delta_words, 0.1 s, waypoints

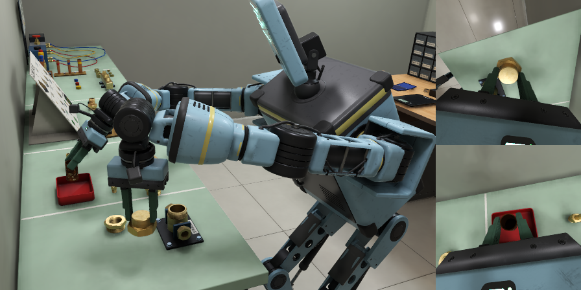R -411 551 1111, -60 74 -29, -43 1 90, 33. L -149 492 755, 1 100 -1, -99 1 12, 40. Base. Camera 655, 1 40 92, 100 -2 0

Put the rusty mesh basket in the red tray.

R down 23 close 8 L up 1 cw 1 close 12 B500500500
